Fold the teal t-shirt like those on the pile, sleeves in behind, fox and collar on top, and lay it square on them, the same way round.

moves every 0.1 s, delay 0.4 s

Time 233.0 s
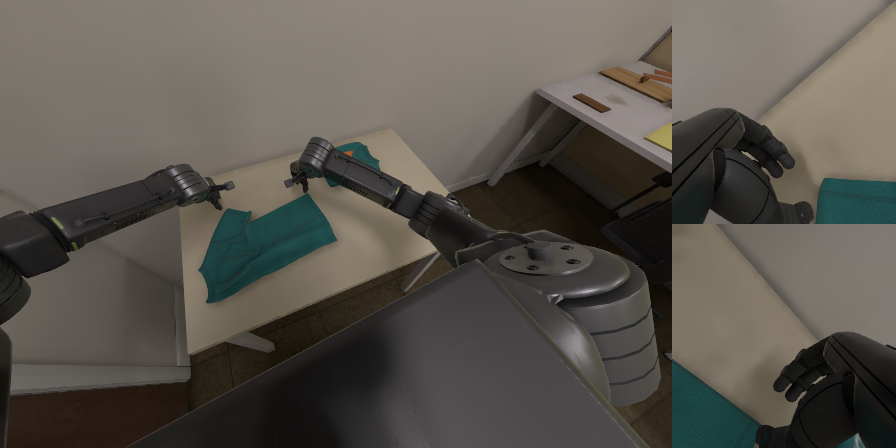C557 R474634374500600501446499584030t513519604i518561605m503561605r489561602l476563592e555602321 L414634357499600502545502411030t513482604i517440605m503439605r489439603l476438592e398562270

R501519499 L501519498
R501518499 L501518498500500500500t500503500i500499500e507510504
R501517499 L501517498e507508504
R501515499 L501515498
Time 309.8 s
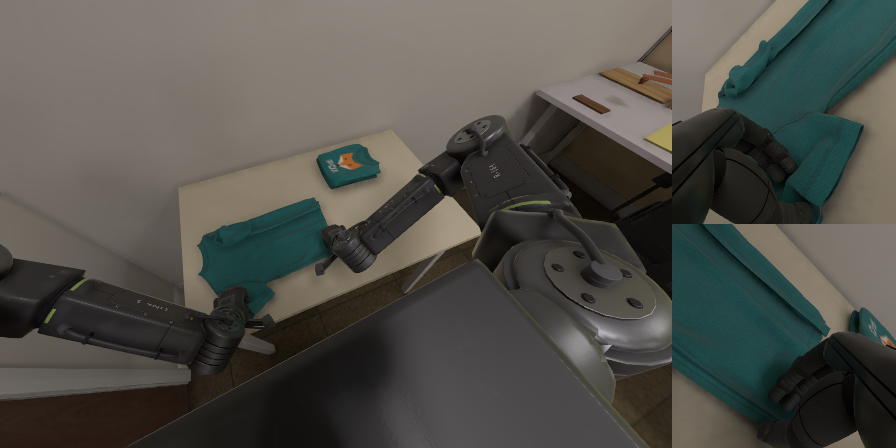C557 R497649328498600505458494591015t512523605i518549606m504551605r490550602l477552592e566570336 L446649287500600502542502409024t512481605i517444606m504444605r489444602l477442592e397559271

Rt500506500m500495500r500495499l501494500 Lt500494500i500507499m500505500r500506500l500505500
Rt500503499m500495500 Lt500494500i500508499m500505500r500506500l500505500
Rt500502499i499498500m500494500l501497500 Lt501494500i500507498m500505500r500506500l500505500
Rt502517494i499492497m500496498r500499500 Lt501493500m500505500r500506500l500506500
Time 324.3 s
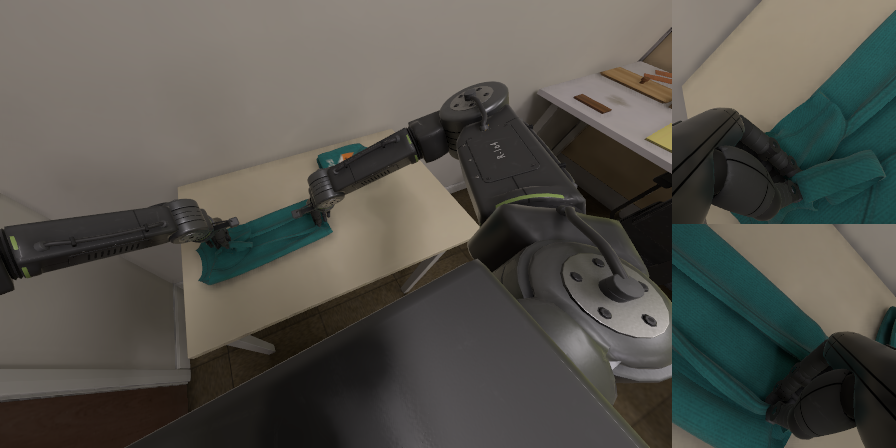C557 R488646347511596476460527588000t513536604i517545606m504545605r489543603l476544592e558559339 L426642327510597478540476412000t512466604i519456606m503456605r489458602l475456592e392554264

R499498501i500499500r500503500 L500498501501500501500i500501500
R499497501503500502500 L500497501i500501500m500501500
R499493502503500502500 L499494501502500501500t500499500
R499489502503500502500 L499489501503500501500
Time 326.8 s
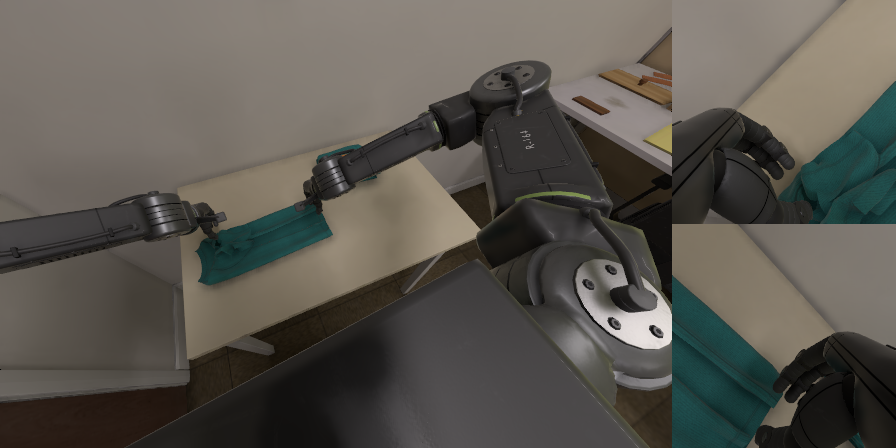C557 R487628350503600496452505587029t513518604i518560605m503560605r490560602l477561592e567551340 L424627329503600495537495407028t513481605i517440605m503440605r489440602l477438591e388547259

hold
hold
hold
L500500500
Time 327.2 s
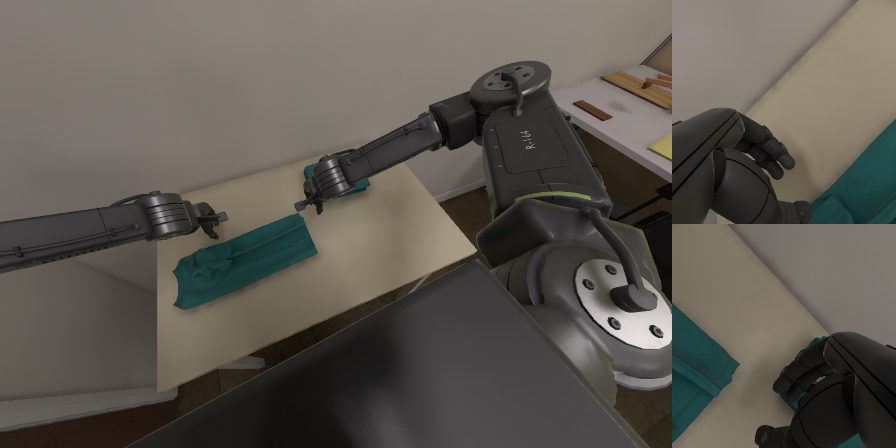C558 R486629349502600495452506587029t513518604i518560605m503560605r490560602l477561592e566551338 L423627329502600495537494407028t513481605i517440605m503440605r489440602l477438591e388546257

hold
hold
hold
hold
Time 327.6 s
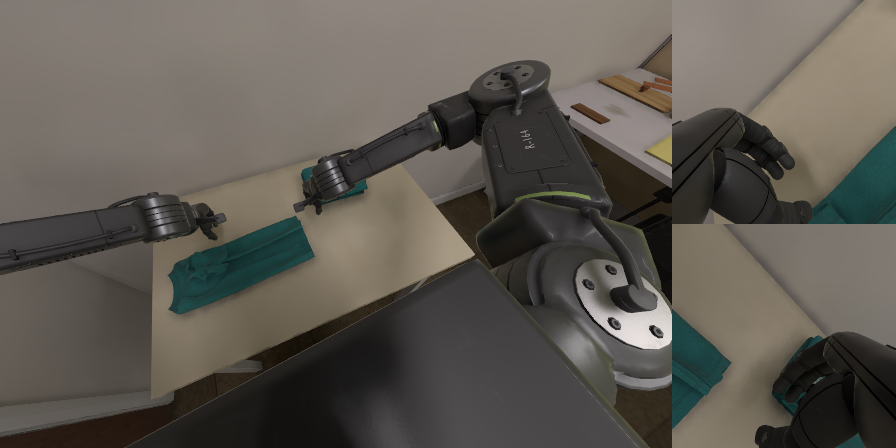C557 R487628349503600496452505587029t513518604i518560605m503560605r490560602l477561592e566551339 L423627329502600496537495407028t513481605i517440605m503440605r489440602l477438591e388547258

hold
hold
hold
R494499493500497500500t500497500i500503500m500503500r500503500l500504500 L497499497500503500500t500504500i500497500m500496500r500496500l500496500
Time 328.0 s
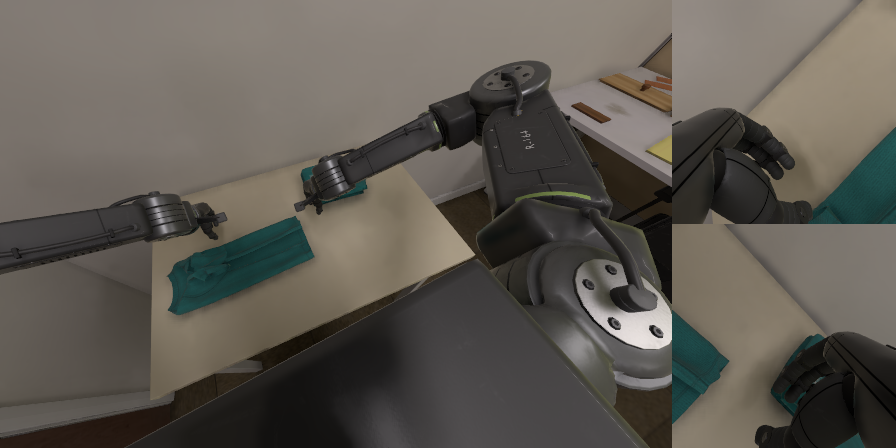C557 R486628349502600495452505587029t513518604i518560605m503560605r490560602l477561592e566551338 L423627328502600495537495407028t513481605i517440605m503440605r489440602l477438591e387547257

R486498486500494500500 L494499495501507500500
R478498479500490500500r500503500 L489499493501510500500t500503500
R473498475500488500500 L487500492501513500500
R470498473501486501500e474499504 L485500492501514500500
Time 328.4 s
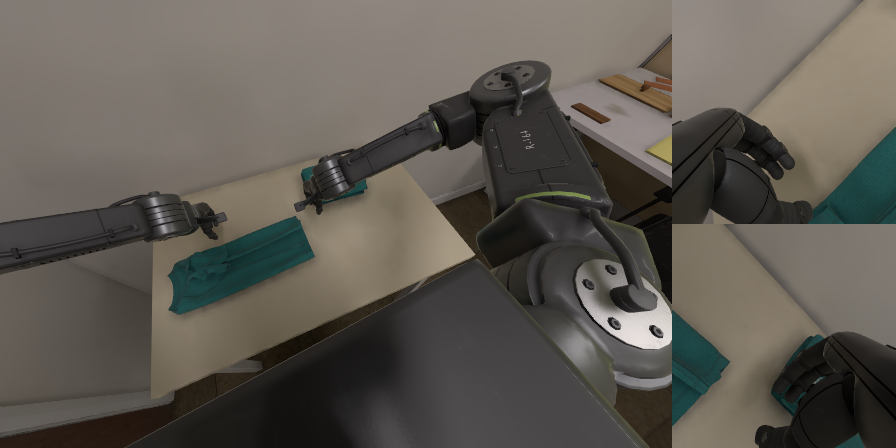C557 R487628349502600495452505587029t513518604i518560605m503560605r490560602l477561592e566551338 L423627329502600495537495407028t513481605i517440605m503440605r489440602l477438591e387547257

R468498471501485501500 L485499491501516500500e490500480
R466498469501483501500 L484499490501517500500e489502477
R464498467500482501500 L483500489501518500500e489504476
R462498465500481501500 L482500489501519500500e489505475
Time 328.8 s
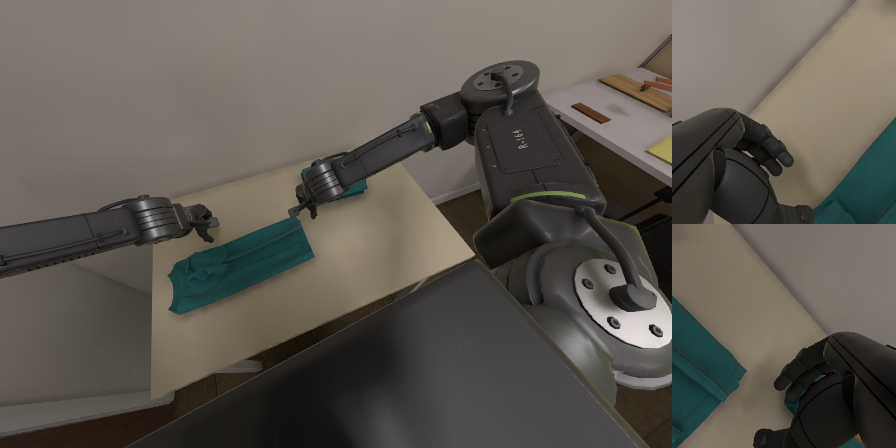C557 R481628344503600496445505583035t513516604i518563605m503563605r490564602l477565592e562552339 L421627327501600496529495404035t512484605i517437605m503437605r489436602l477435591e385546254

R461498465500481501500 L482500489501520499500e491505478
R460499464500480501500 L482500489501521499500e492503478
R459499464500479501500 L482501489501521499500e493505480
R458499464500479501500 L482501489502522500500e494505481
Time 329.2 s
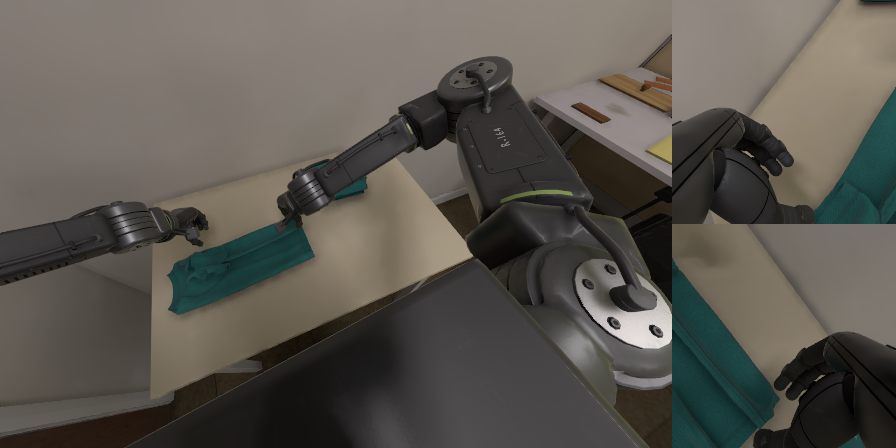C557 R471627336503600497432504573035t513516604i518563605m503563605r490564602l477565592e553551340 L416626325500600496512496401035t512484605i517437605m503437605r489436602l477434591e382546247

R457498465500478501500 L482500490502522500500e495505483
R457499465500478501500 L482500490502523500500e496507486
R457499466501478502500 L483500490502523500500e497508488
R458499467501478502500 L484500490502524500500
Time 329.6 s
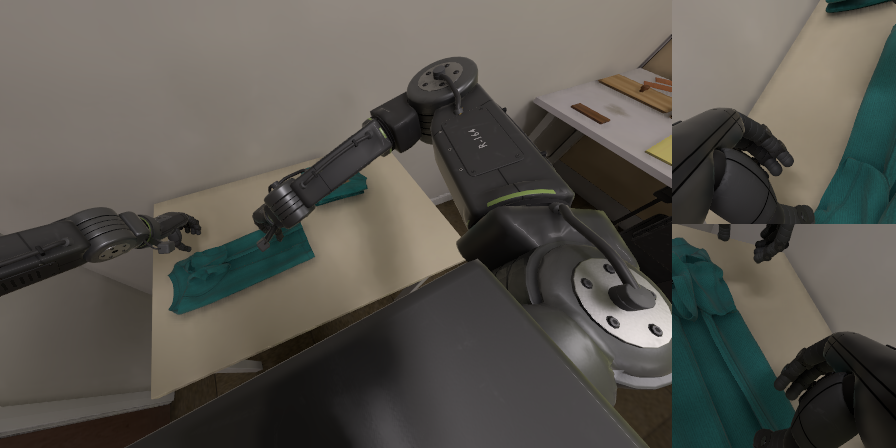C557 R459627325503600498418504557035t513516604i518563605m503563605r490564602l477565592e541551340 L410627321501600497490497401035t512484605i517437605m503437605r489436602l477434591e379547240

R458499468500477502500 L485501490502524500500
R459499470500478501500 L486502491502523500500
R459500471500478501500 L487503491502521499500
R461503472500479502500 L488504491502520499500
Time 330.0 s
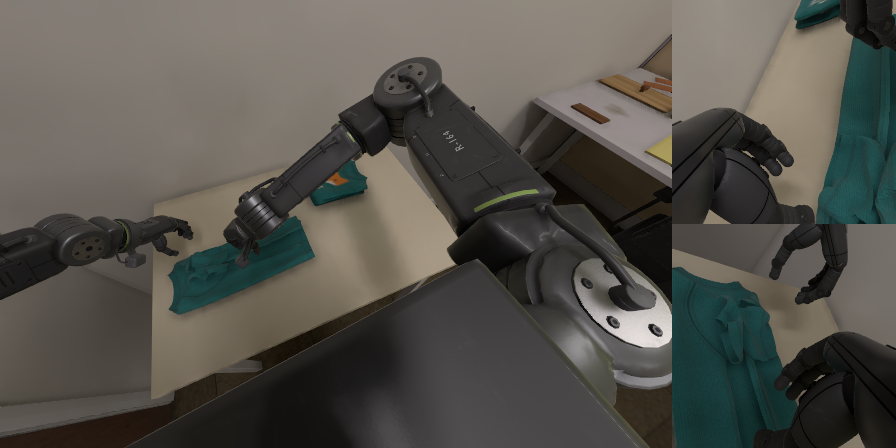C557 R446627315503600499407503537035t513516604i518563605m503563605r490564602l477565592e528551338 L405628319500600498467498405035t512484605i517437605m503437605r489436602l477434591e378549234

R462506473500479502500 L488506492502518499500
R463509475500480502500e469517482 L489509492501517499500
R465511476500481502500e473528483 L489511492501517499500
R467513478500482501500e477536483 L491512493501516499500
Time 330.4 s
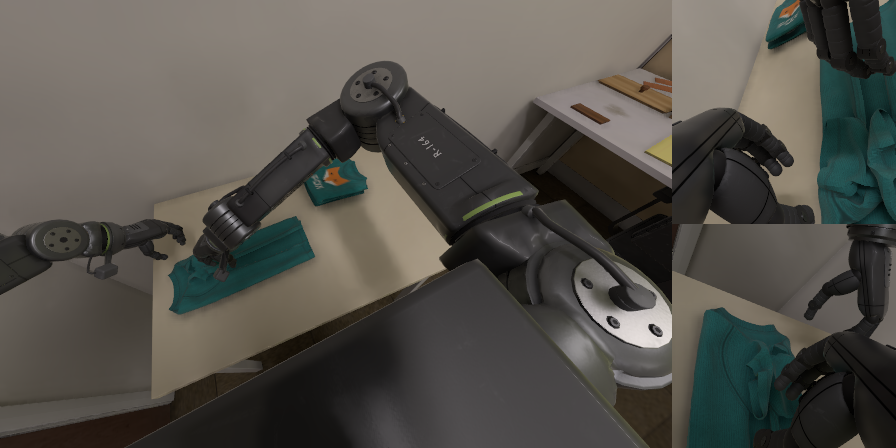C557 R433627305503600500401503514035t513516604i518563605m503563605r490564602l477565592e516550334 L400629316500600500446500416035t512484605i517437605m503437605r489436602l477434591e377554231

R469515479500483502500e480539482 L491513493501516499500
R471515481500483502500e480537480 L492513494501514499500
R473516482500484502500e481537478 L493514494501514499500
R475516484500485501500e482537476 L494514495501512499500
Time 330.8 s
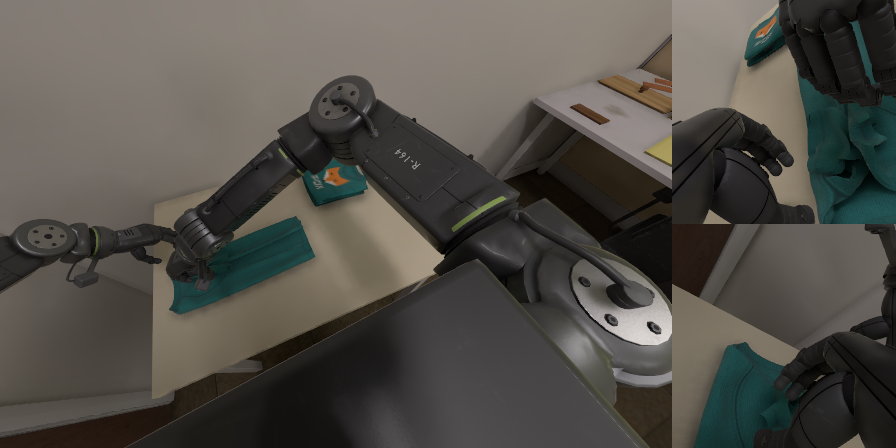C557 R422630298502600500400502493035t513516604i518563605m503563605r490564602l477565592e506554329 L396631314502600501431502427035t512484605i517437605m503437605r489436602l477434591e378559230

R478515486500487501500e483538475 L495513495501512499500
R480514488500488501500e486535475 L496511496501510499500
R484512489500489501500e488531476 L497510496501509500500
R489509492 L498506497501506500500
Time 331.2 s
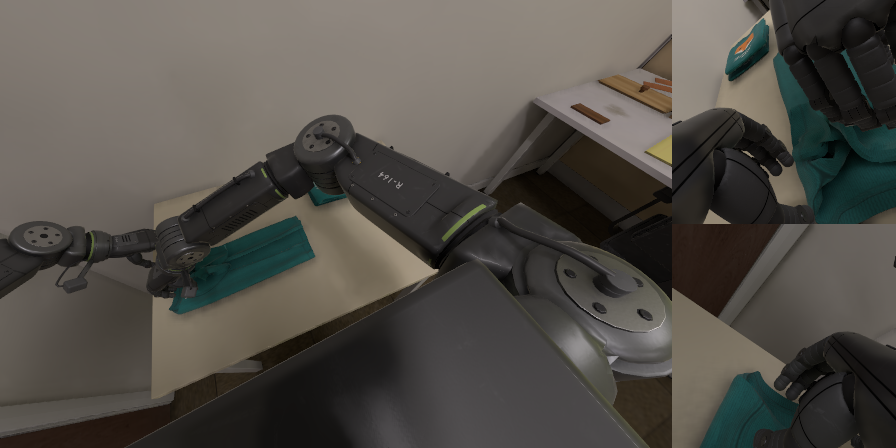C557 R412634291501600500403501475035t513516604i518563605m503563605r490564602l477565592e500564323 L393635312503600502421504439035t512484605i517437605m503437605r489436602l477434591e378562232

R495505495
L501500499500502500500
hold
hold
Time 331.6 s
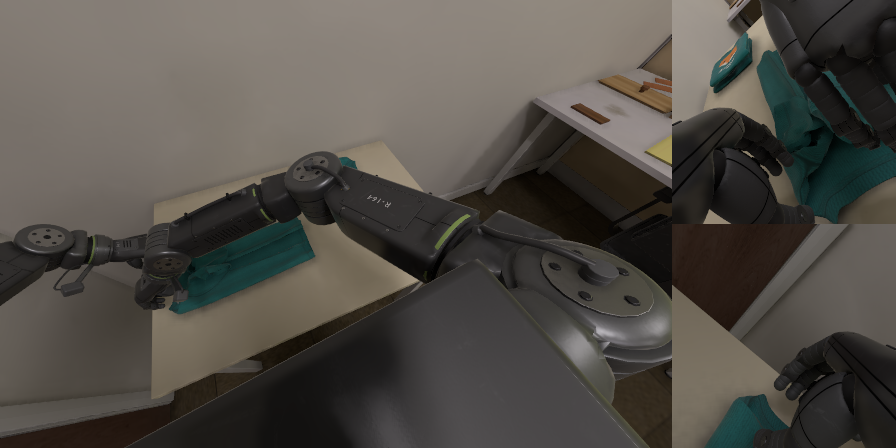C557 R405639287500600500408500462035t513516604i518563605m503563605r490564602l477565592e495575316 L392639311505600502414505449035t512484605i517437605m503437605r489436602l477434591e379565234

hold
hold
hold
hold
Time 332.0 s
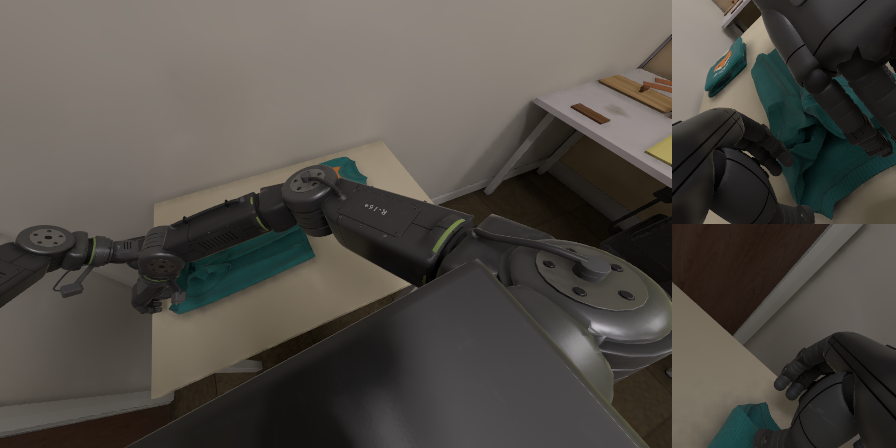C557 R403640286500600500409500458035t513516604i518563605m503563605r490564602l477565592e494578313 L391640310505600503413506452035t512484605i517437605m503437605r489436602l477434591e380566235

R502499500 L501499500
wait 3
R502503500 L502503500
R503507500e501510496 L503507501500500501500
R503511500e502515494 L503511502
R503513500e502518492 L503514502
R503515501e502517492 L503515501
R503514501e503516492 L503514501
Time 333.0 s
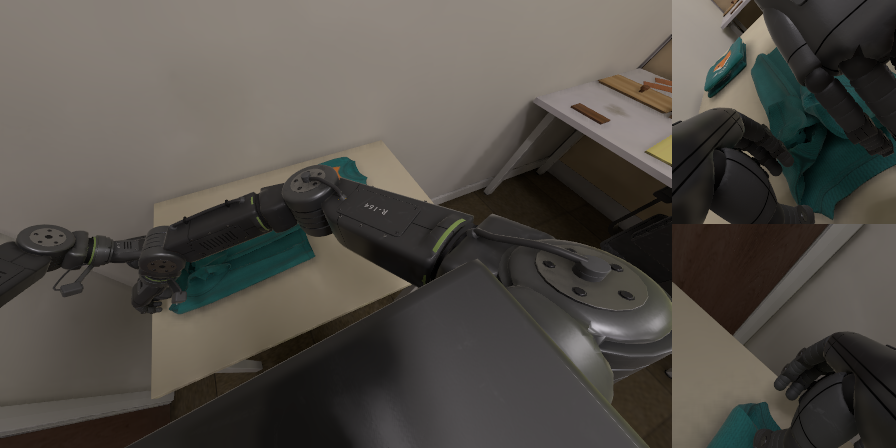C557 R403640286500600500409500458035t513516604i518563605m503563605r490564602l477565592e494578313 L391640310505600503412506452035t512484605i517437605m503437605r489436602l477434591e380566235

R503513500e501514492 L502512500
R502511499e501513491 L501510500
R502509500500500500500 L502509499
R501507499 L502507500
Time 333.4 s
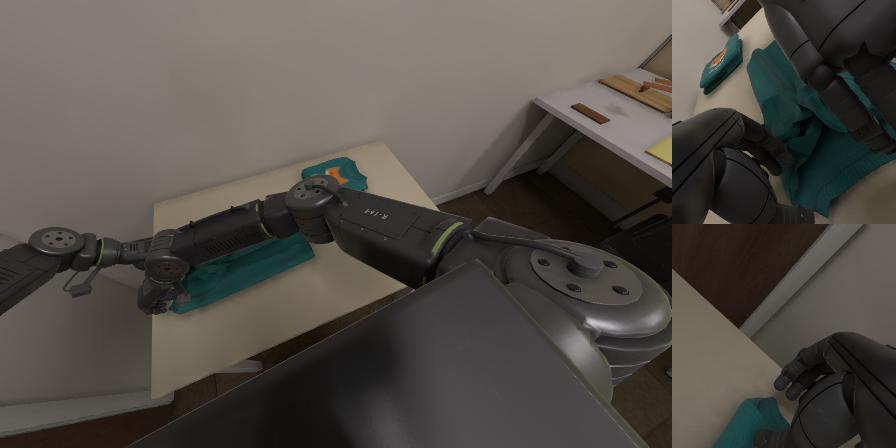C557 R404644287500600500409500458035t513516604i518563605m503563605r490564602l477565592e495582312 L392644311505600502412505452035t512484605i517437605m503437605r489436602l477434591e381568236

R501505499 L501505500
R501504499 L501503500
L501503499
L501503499499500501500i501499501
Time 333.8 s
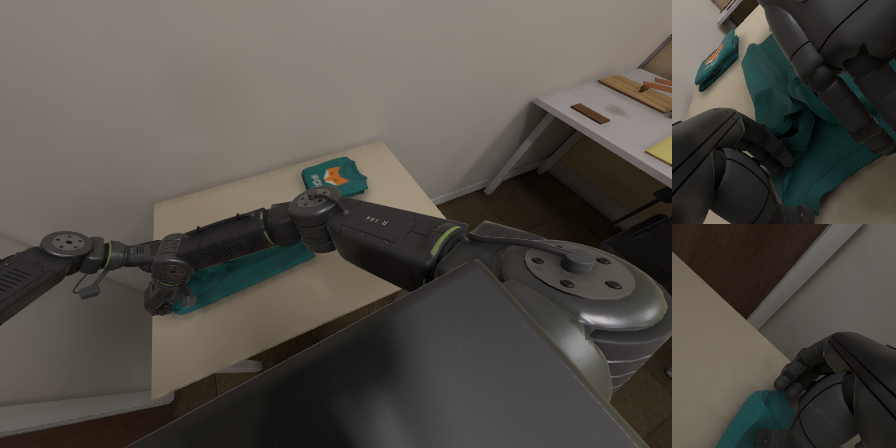C557 R404648287500600500409500458035t513516604i518563605m503563605r490564602l477565592e496586309 L392648311505600502412505452035t512484605i517437605m503437605r489436602l477434591e382571238

hold
Rt501500501 Li501498501
hold
hold
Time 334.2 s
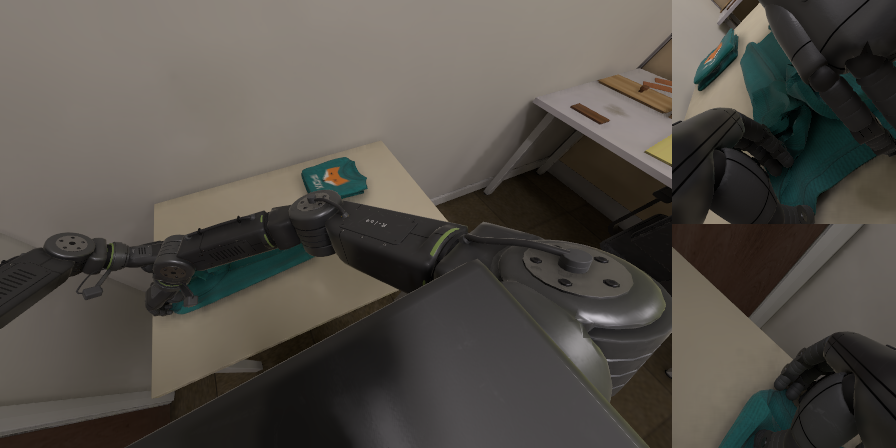C557 R404649287500600500409500458035t512515604i518563605m503563605r490564602l477565592e495587309 L392649312505600503412505452034t512484605i517438605m503437605r489436602l477434591e381571239

Rt501505500i500496500m500496500r500495500l500494500 Lt500495500i500505500m500504501r500505500l500507500
R502503500 L501502499
Ri500496500m500496500r500495500l500495500 Lt500495500i500506500m500505500r500505500
Rt500505500i500496500m500496500r500495500l500495500 Lt500496500i500506500m500506500r500505500l501506500
Rt500505500i500496500m500496500r500495500l500495500 Lt500496500i500506500r500505500
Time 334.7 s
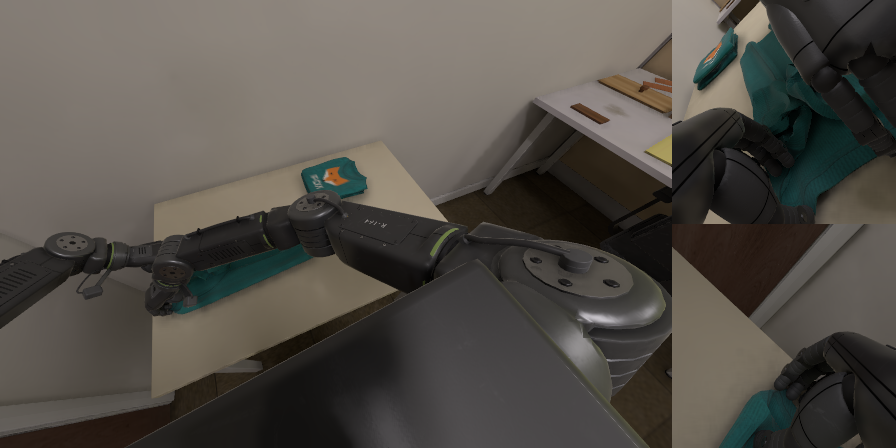C557 R403649287501600500409501458035t512515605i518563605m503563605r490564602l477565592e495587309 L392649312504600502413505452034t512485605i518438605m503437605r489436602l477434591e381571239

Rt500505500i500496500m500496500r500495500l500495500 Lt500496500i500506500m500505500r500505500l500505500
Rt501506500i500496500m500496500r500495500l500495500 Lt500496500i500506500m500505500r500505500l500504500
Rt501507500i500496500m500496500r500495500l500495500 Lt500496500i500507500m500505500r500505500l500504500
Ri500496500m500496500r500494500l501495500 Lt500495500i500507500m500505500r500505500l500504500
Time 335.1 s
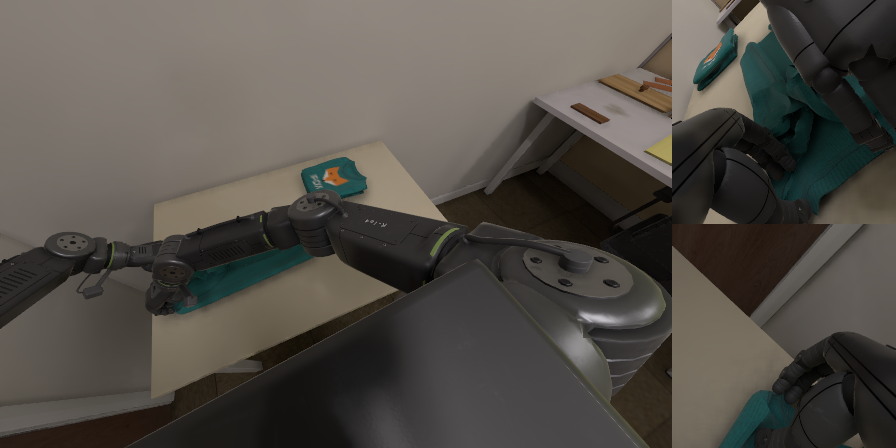C557 R403649287501600500409501458029t512517605i518558605m503558605r490558602l476559592e494587309 L392649312504600502412505452024t513479605i517443606m503442605r489442602l477442591e381571239

Rt501502499i500495500m500495500r500494500l501495500 Lt500495500i500507499m500505500r500506500l500504500
Ri500495500m500495500r500494500l500495500 Lt500495500i500508499m500505500r500506500l500504500
Ri500495500m500495500r500494500l500495500 Lt500495500i500507499m500505500r500506500l500504500
Ri500494500m500495500r500494500l500495500 Lt500495500i500506499m500505500r500506500l500504500
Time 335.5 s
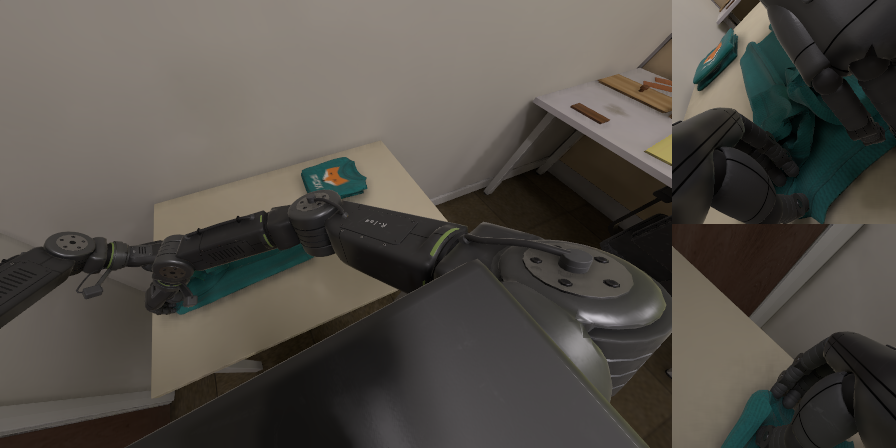C557 R403649287501600500409501458022t512519605i518553605m503553605r490551602l476552592e494587309 L392649312504600502412505452013t513474605i517449606m503448605r489449602l477448591e381571239

R501502500i500494500m500495500r500494499l500495500 Lt500494500i500506498m500505500r500506500l500504500
Ri500493499m500495500l500496500 Lt500494500m500505500l500505500
Ri500492498m500495500 Lt500493499m500505500l500504500
Rm500494500 Lt501490497i499504499m500502499
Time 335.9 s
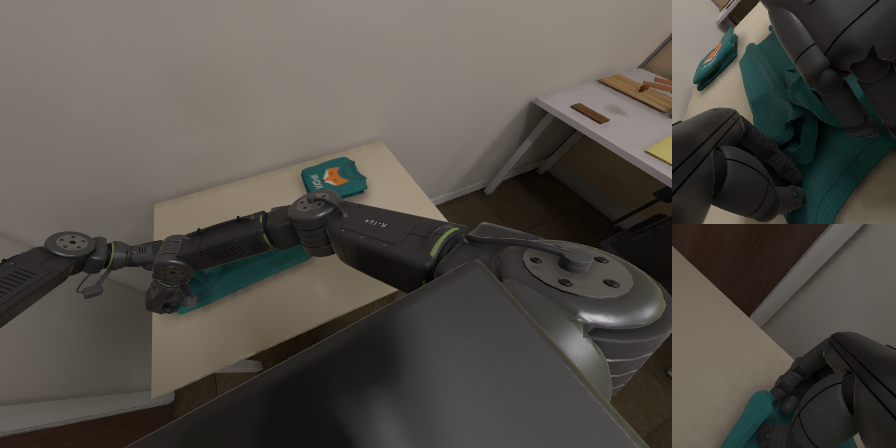C557 R403649287501600500409501458016t512519604i518548606m503548605r490544603l477546592e495587309 L392649312504600502412505452001t513469605i517456606m503454605r489456603l477453591e381571239

Rt501511499i499494498m500498499 Lt503477490i498512495m501505497
Rt502525494i498489495m501496497 Lt505466481i497519490m501508495
Rt504536486i497483491m501493495 Lt506464478i497520489m501508495
Rt505535483i497482490m501491495 Lt506468480i496517490
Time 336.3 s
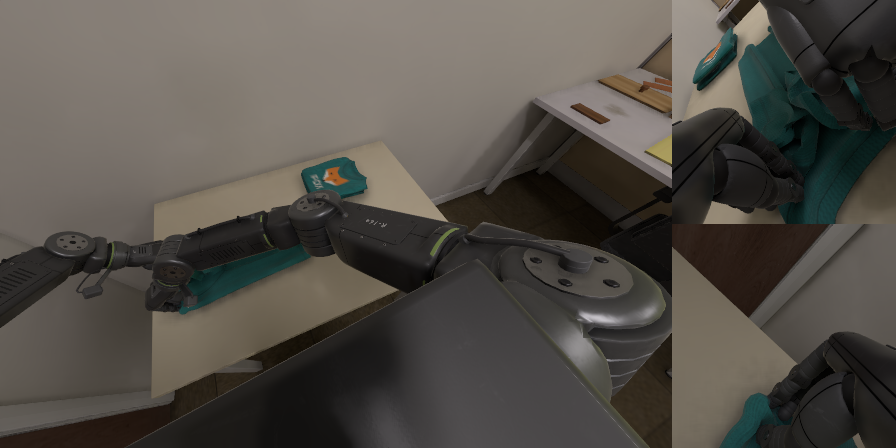C557 R403649287500600500409500458011t512519604i518543606m503543605r490538602l476541592e495587309 L392649312504600502412505452000t512466606i518459605m503459605r489461603l476458592e381571239

Rt505534483m500490495 Lt506471482
Rt505534483
Rt505535483m501489495
Rm500489494
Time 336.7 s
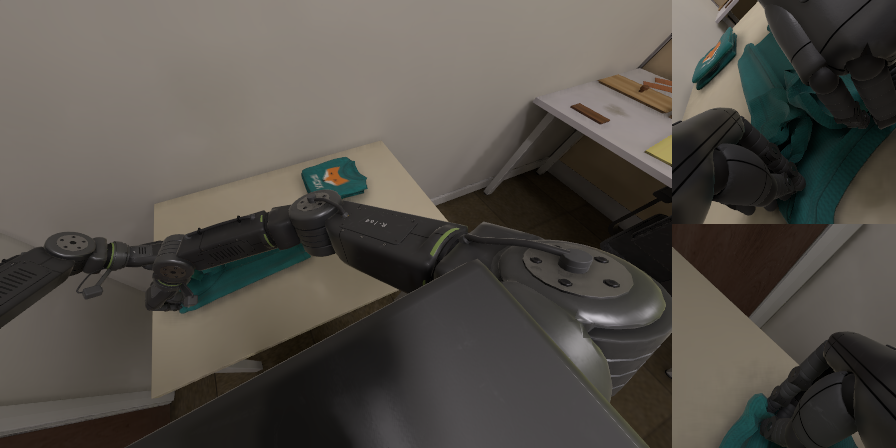C557 R404649287500600500409500458001t512526604i518538604m504540605r490538602l477540592e495587309 L392649312504600502412504452000t511458603i518462604m503461604r489462603l476460592e381571239

Rt505535482
Rt505536482
hold
hold
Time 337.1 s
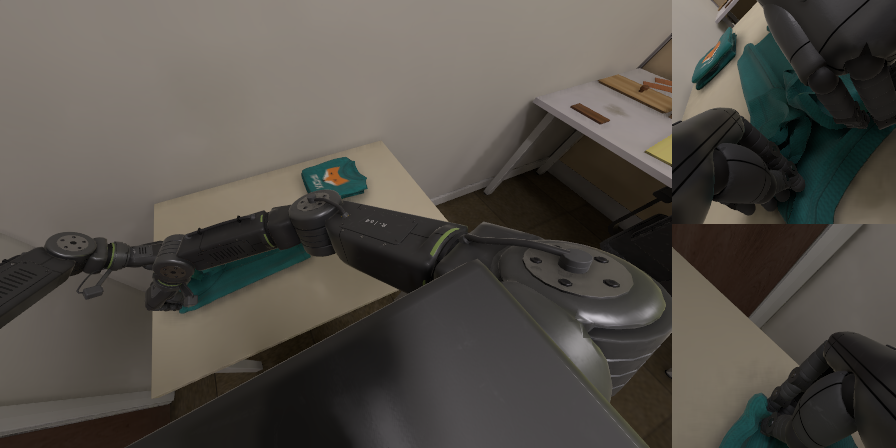C557 R404649287500600500409500458000t512526604i518539604m504539605r490538602l477540592e495587309 L392649312504600502412504452000t511454602i518463604m502461604r489462603l476460592e381571239

R502499499 L501498500t506476484
R502496500 L501494500
R503491500 L502490500
R503487500 L503486500500500501500
R505483501500500501500 L504483501499500502500
R506482501 L505481501e497487500
R507482502499500501500 L506482502499500502500
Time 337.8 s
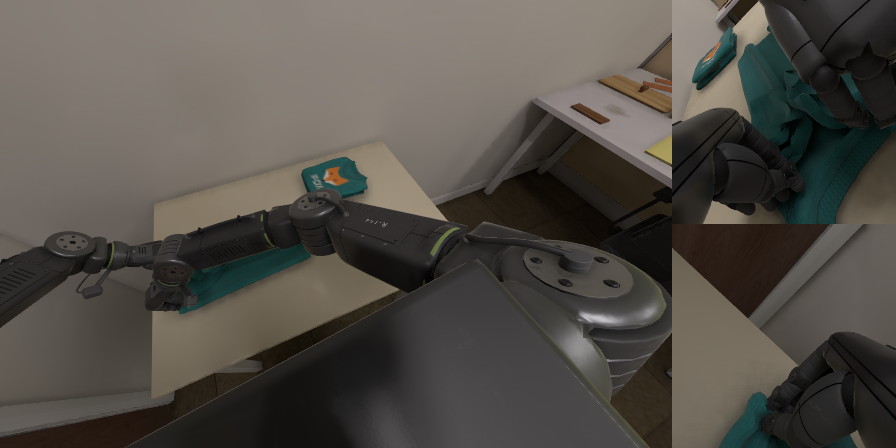C557 R404648287500600500409500458000t512527604i518539605m504539606r490538602l477540592e496587309 L392649312504600502412504452000t511453601i518463603m502461604r489462603l476460592e382571238

R507483502499500501500 L507483502499500502500
R507485503 L507485502499500502500t503499500i499501500m502501500r500496500l500498500
R506487502 L507487502l500496500
R505491501 L505490501t502502501i499501500m501500500
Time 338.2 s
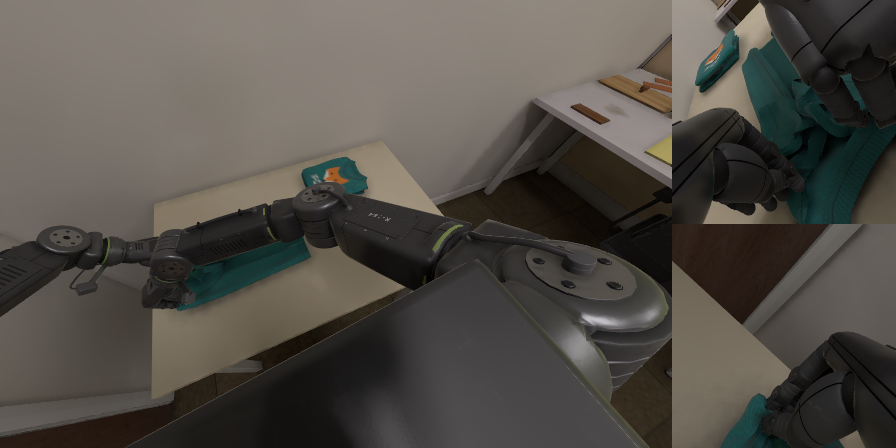C557 R405645287500600500409500458000t512528604i518539605m504539606r490538602l477540592e497585312 L393645312502600501412503452000t511452601i518463603m502461604r489462603l476460592e381568237

Lt501506502i499501500m500499500
L502497500t500507501i501500500
Lt500507501
Li501499500m500499501
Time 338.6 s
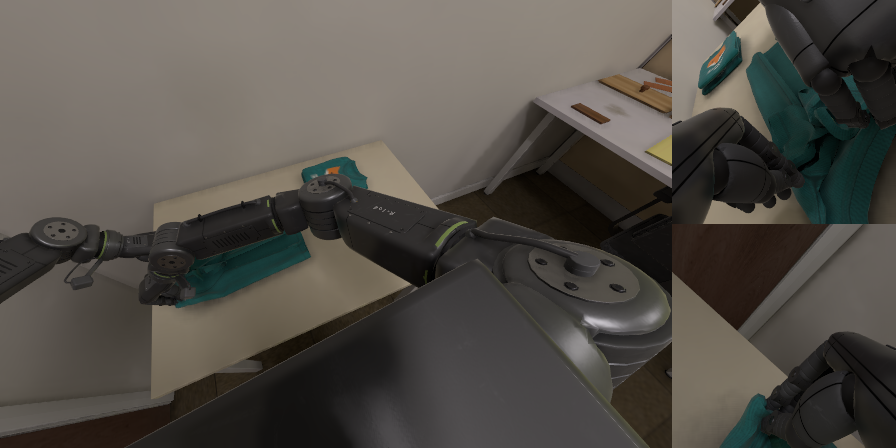C557 R406640288499600499409499458000t512528604i518540605m504539606r490538602l477540592e499583315 L394640312500600500412501452000t511454602i518459605m503460605r489459602l477458591e380564237

Lt499506501
Lt499504500i501499500
Lt498504500i502499501
L501500499t498510501i502494502m499493501r500495500l499495501
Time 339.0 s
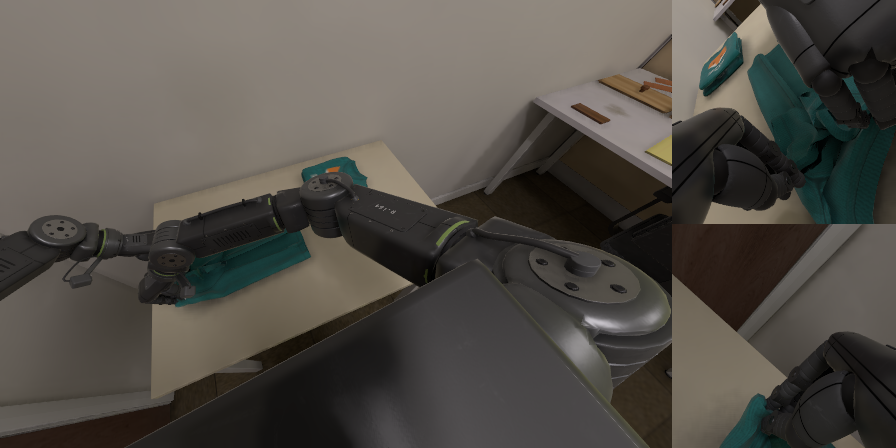C557 R407639288499600499409499458000t512528604i518540605m504539606r490538602l477540592e500583316 L395638313500600500412500452000t512456601i519460605m503460605r489458603l476456592e380564237

L501500498501500498500t497521503i502484504m499484502r500488501l499488501
L501501498t497528503i503478505m498478502r500481500l500482500
L501501497502500497500t498525503i500480502m500485501
L501501497502500497500t501513500i500491499m501490499r500490499l500491499
L500501497502500497500t501505500i499494499l501495500
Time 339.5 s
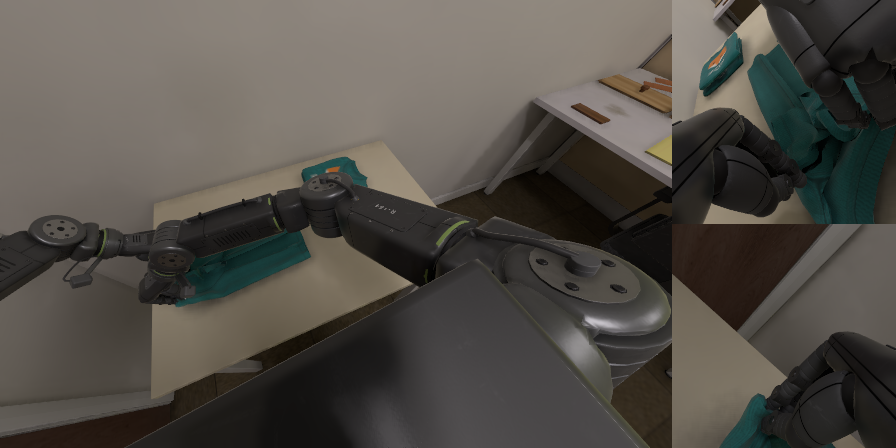C557 R407639288499600499409499458000t512528604i518540605m504539606r490538602l477540592e500583316 L395638313500600500412500452000t512457599i520461605m503460605r489457602l476455592e380564237

L500501497502500497500t501501501i498494499
L500501498502500496500t501500501i498497499l501499500
L501501498502500496500i498501498
L501501498502500496500
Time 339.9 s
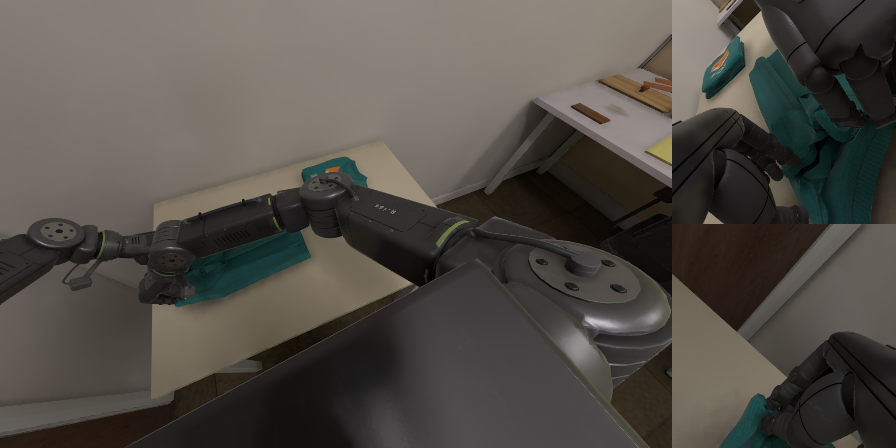C557 R407639288499600499409499458000t512528604i518540605m504539606r490538602l477540592e500583316 L395639312503600501412503452030t509483603i521440609m502441606r489439603l476438592e380565236

L501500497502500497500t501500501
L501501497502500497500t502499501i499500499
L501504497
L501507498
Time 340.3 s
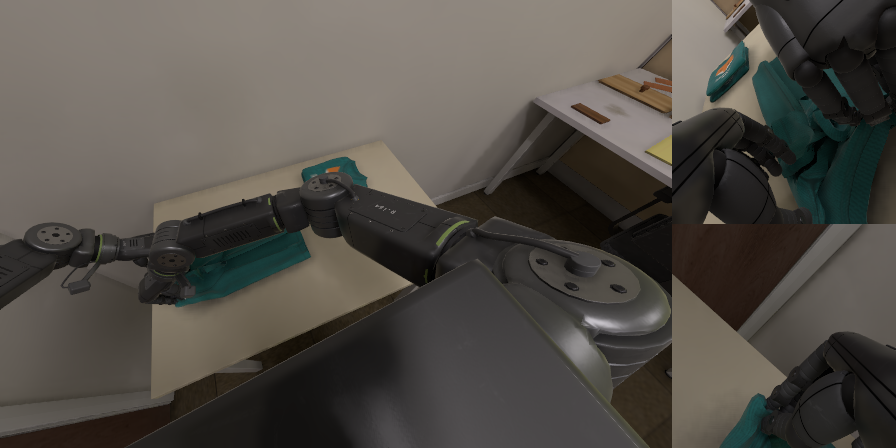C557 R407639288499600499409499458000t512528604i518540605m504539606r490538602l477540592e500583316 L395640312507600504413508452036t511485603i519436607m503437606r489436602l477435592e380566235

L501510499
L502513500
L502514500
L501513500
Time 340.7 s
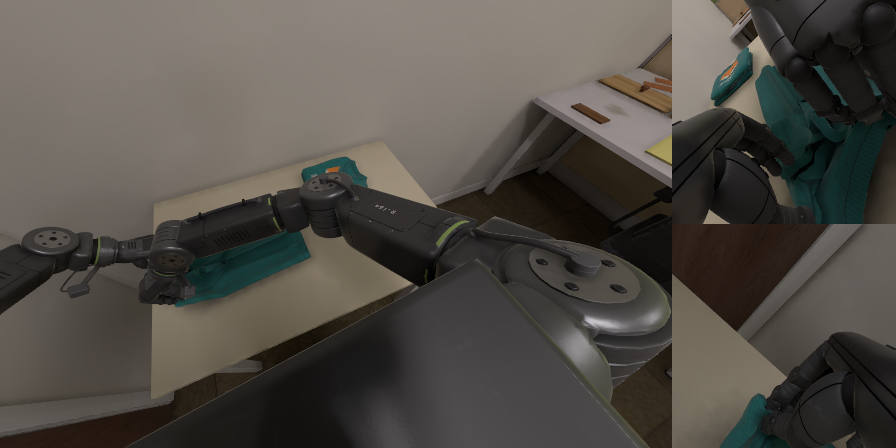C557 R407639288499600499409499458000t512528604i518540605m504539606r490538602l477540592e500583316 L395640311511599506413512452035t512485604i518437605m503437606r489436602l477435592e380568234

L501511499
L501510499
L501508499
L501506500
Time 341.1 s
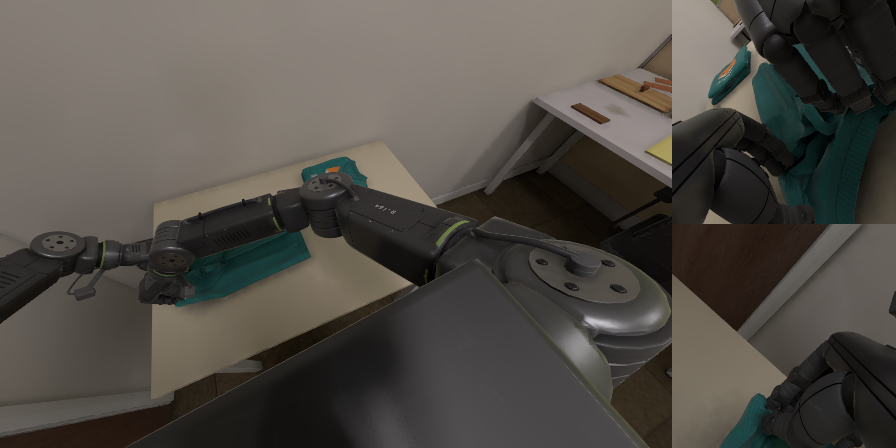C557 R407639288499600499409499458000t512528604i518540605m504539606r490538602l477540592e500583316 L395643311511599506413513452035t513484604i518437605m503437606r489436602l477435592e381570235

L502505500
hold
hold
L501502499t499500500
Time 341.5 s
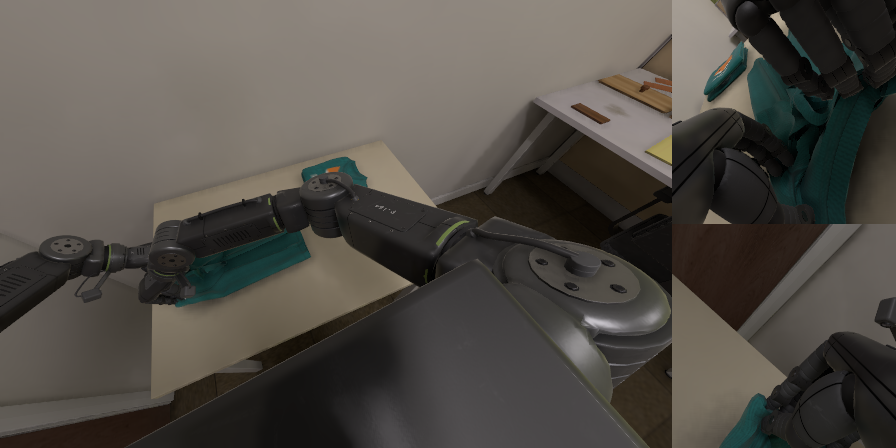C557 R407639288499600499409499458000t512528604i518540605m504539606r490538602l477540592e500583316 L395647311511599506413513452035t513484604i518437605m503437606r489436602l477435592e381572236

R501499500 Le501499504
hold
hold
Lt499501500
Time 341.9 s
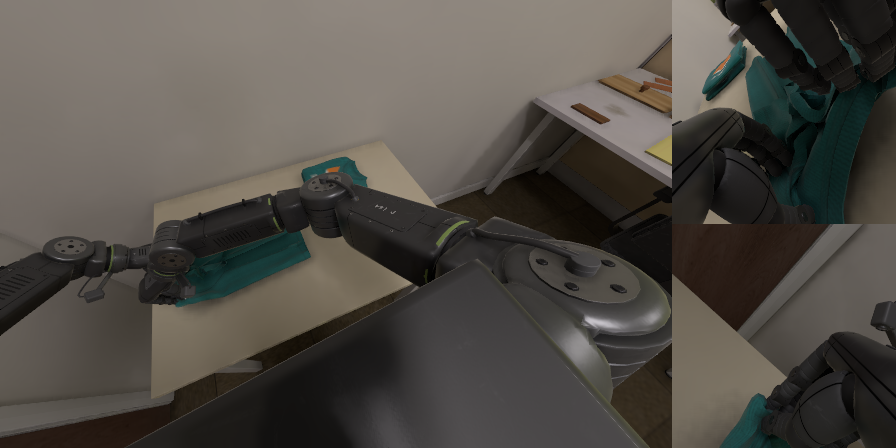C557 R407639288499600499409499458000t512528604i518540605m504540606r490538602l477540592e499583316 L395648311511599506413512452035t513484604i518437605m503437605r489436602l477435592e381573237

hold
Lt500498500i500502500m501503499r500503500l500502500
L501502500t500496500i500504500m501506499r500505500l500505500
Lm500505500r500505500
